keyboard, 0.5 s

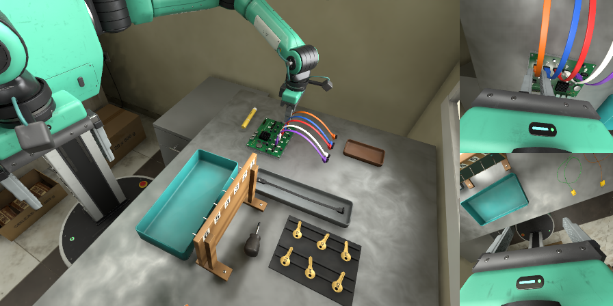R -248 307 247, 0 100 0, -63 0 -78, 110. L 204 541 693, -1 100 1, -48 0 -88, 16. Base. Camera 601, 0 72 69, 100 0 0

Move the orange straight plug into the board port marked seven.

L> f6
